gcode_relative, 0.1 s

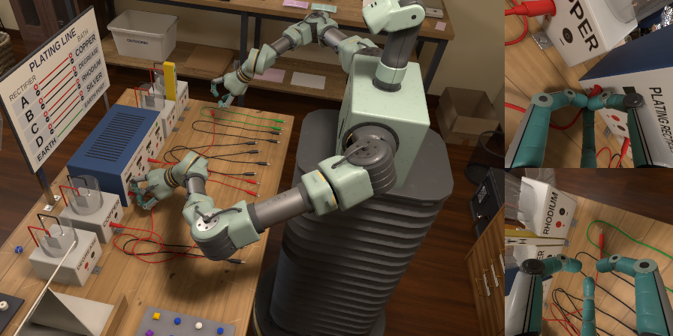R 529 -351 940, 58 -9 -81, -80 12 -59, 24, tips 0 -20 133, 17 10 133, -17 10 133. L 656 133 886, 76 2 -65, 65 1 76, 2, tips 0 6 130, 9 -5 133, -9 -6 133. Base. Camera 194 903 1829, 11 -71 -69, -98 -20 6

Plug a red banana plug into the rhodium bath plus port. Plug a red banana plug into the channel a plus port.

T1 G91 G1 X0.0 Y0.0 Z0.0 A0.0 B0.0 C0.0 S23.5
T2 G91 G1 X0.0 Y0.0 Z0.0 A0.0 B0.0 C0.0 S0.0
